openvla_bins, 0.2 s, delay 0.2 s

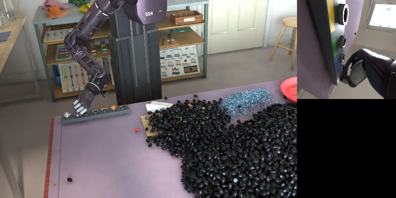R -316 63 1358, -76 63 16, 18 44 -88, 4, tips 15 27 91, 16 50 92, 5 37 57, -8 34 51, -18 34 46. Base. Camera 733, -7 -87 -49

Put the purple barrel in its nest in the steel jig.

128 128 128 128 128 128 30 128 128 128 128 128 128 128 128 128 128 128 128 128 128 128 128 128 128
